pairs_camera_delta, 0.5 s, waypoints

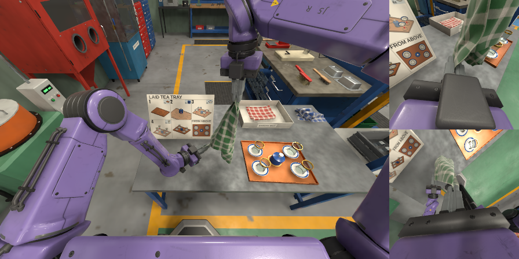R 136 -105 412, 15 70 69, 86 26 -44, 2. L 53 93 667, 75 -27 60, 60 67 -45, 6. Base. Head 0 50. Camera 1541, 0 -64 -77

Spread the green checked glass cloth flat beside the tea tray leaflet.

R: position x=+10 y=+11 z=+17 rotation rx=+1.1 ry=-18.3 rz=-17.3 grip=+3 | L: position x=-52 y=+8 z=-16 rotation rx=-6.4 ry=-14.8 rz=+14.5 grip=-6
